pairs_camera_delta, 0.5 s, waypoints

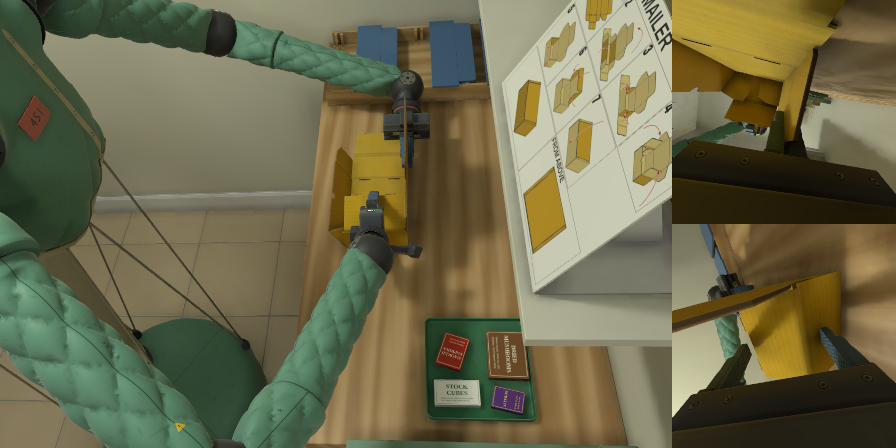R 84 -11 1331, 11 -36 93, 7 93 35, 97. L 169 -147 1467, -3 93 -37, 99 -2 -13, 3. Base. Camera 1161, -12 -60 -79

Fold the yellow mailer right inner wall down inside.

R: position x=+1 y=+13 z=+10 rotation rx=+0.3 ry=+0.0 rz=+0.0 grip=-17 | L: position x=+0 y=+1 z=-1 rotation rx=+0.0 ry=+0.1 rz=-0.3 grip=-3 | base forward=+0 left=+0 turn_left=+0.0
